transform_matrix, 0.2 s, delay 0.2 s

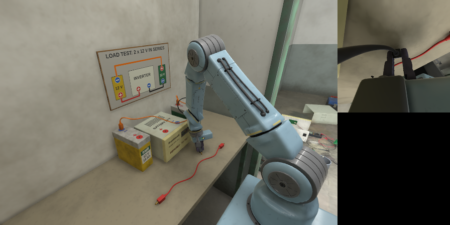R 442 -153 24, -15 -3 -99, -59 -80 11, 15. Base. Camera 66 428 576, 63 -64 -44, -73 -68 -6
matrix: 0.792 -0.593 -0.146 0.442 -0.603 -0.797 -0.033 -0.153 -0.097 0.114 -0.989 0.024; gripper: 0.015
base: 0.000 0.000 0.000

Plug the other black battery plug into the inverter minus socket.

matrix: 0.799 -0.588 -0.124 0.442 -0.596 -0.801 -0.045 -0.153 -0.073 0.110 -0.991 0.032; gripper: 0.000
